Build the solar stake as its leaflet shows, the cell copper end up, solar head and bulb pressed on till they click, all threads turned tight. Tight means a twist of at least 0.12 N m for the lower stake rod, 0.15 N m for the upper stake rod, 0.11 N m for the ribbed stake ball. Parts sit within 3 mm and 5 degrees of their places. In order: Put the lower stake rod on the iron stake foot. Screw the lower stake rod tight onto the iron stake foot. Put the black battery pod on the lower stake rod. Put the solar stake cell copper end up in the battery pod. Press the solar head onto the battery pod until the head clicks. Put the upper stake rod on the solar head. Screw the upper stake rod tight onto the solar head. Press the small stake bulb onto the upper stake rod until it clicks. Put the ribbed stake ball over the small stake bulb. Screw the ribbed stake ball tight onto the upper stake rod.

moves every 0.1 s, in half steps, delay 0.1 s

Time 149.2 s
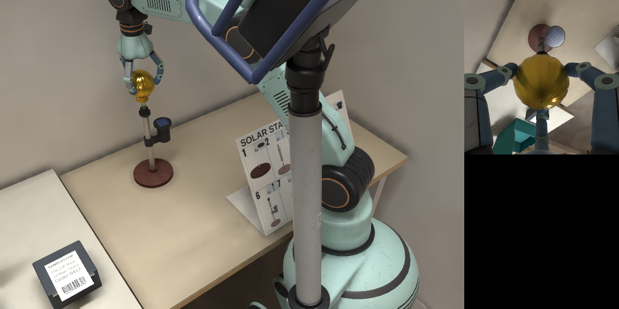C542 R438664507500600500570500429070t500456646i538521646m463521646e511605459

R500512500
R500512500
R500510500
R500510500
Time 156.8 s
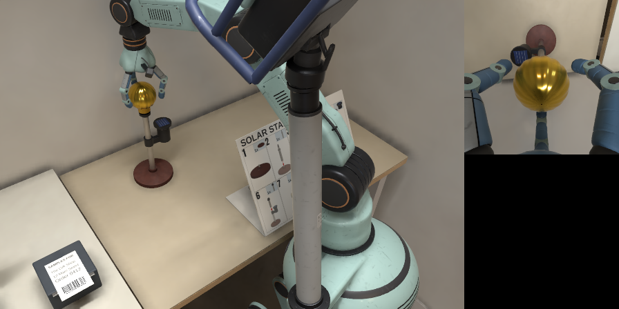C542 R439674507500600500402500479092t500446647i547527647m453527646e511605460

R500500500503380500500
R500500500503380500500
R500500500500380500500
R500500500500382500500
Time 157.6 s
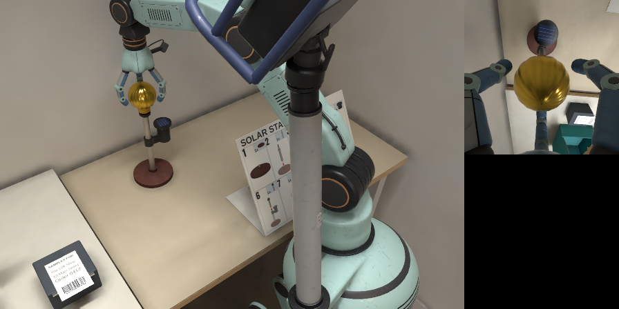C542 R439674507499600500533500405092t500446647i547527647m453527646e511605460

R500500500500432500500t500512500i489494500m511494500
R500500500500474500500t500501500i498499500m502499500
Rt500506499i492496499m508496499
Rt500501500i499499500m501499500
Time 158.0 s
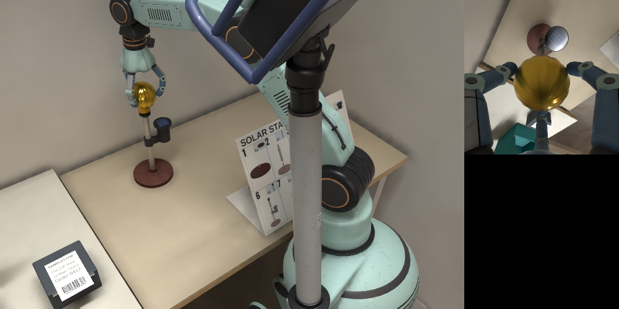C542 R439674507500600500569500427078t500452647i541524647m459523647e511605460

Rt500508499i491495499m509495499
Rt500512499i486492498m514492498
Rt500514497i482490496m518490496
hold
R500500500500508500500t500514497i483490496m517490496
R500500500500548500500i482489495m518490495
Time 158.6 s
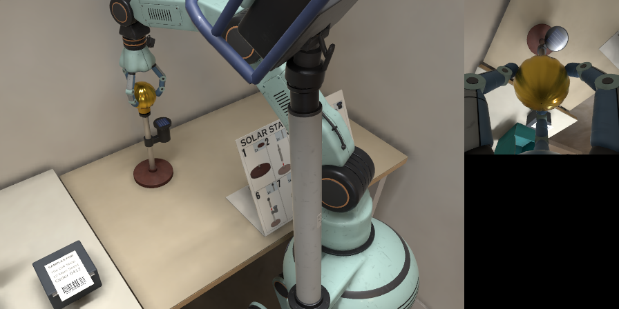C542 R439674507500600500568500427072t500456646i538522646m462522646e511605460

R500502500500594500500
R500502500500614500500
R500500500500620500500
R500500500499622498500
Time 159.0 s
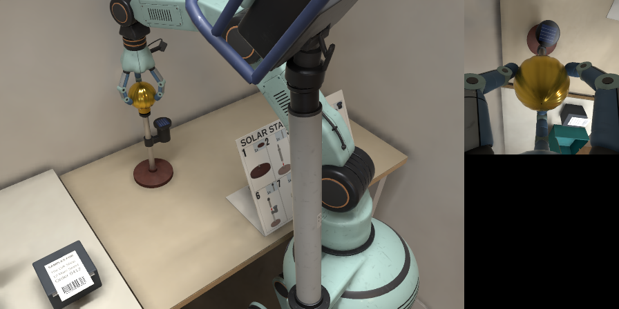C542 R439674507499600500507500400071t500456646i538522646m463522646e511605460

R500502500497620500500
R500502500500618500500
R502500499500622500500
R499500498498620501500
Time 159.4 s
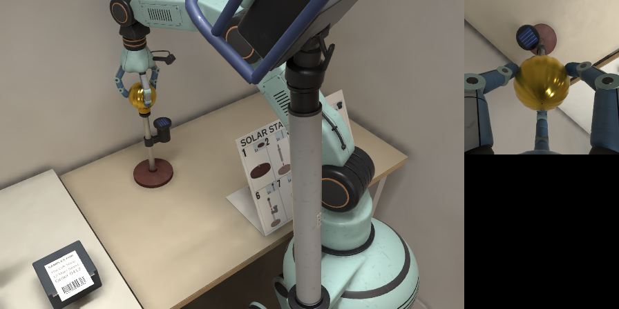C542 R439674507500600500434500425071t500456646i538522646m463522646e511605460

R500502500498618501500
R500500500497620500500
R499500498497622500500i481491496m517489496
R500502500500620500500
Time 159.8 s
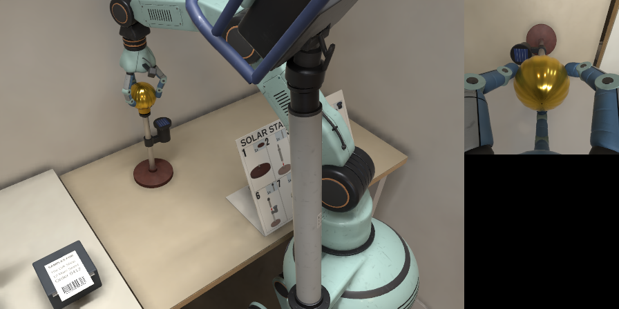C542 R439674507500600500400500506071t500456646i538522646m463522646e511605460

R502500499500618500500
R499500498498620501500
R500502500498620501500
R500502500498620501500
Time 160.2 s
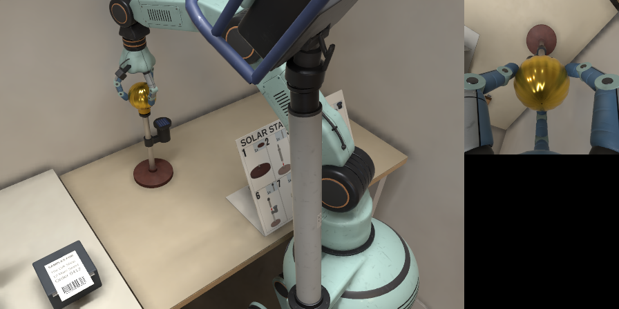C542 R439674507500600500442500582071t500456646i538522646m462522646e511605460

R500500500500620500500
R500500500500620500500
R499502498498620501500
R500502500498618501500
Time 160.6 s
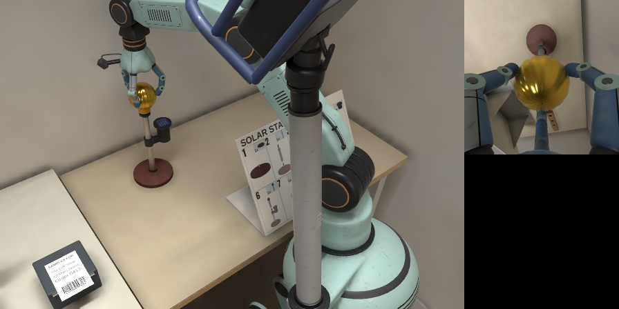C542 R439674507500600500538500592071t500456646i538522646m462522646e511605460

R500500500500622500500
R500500500500618500500
R500502500498618501500
R500502500498620501500
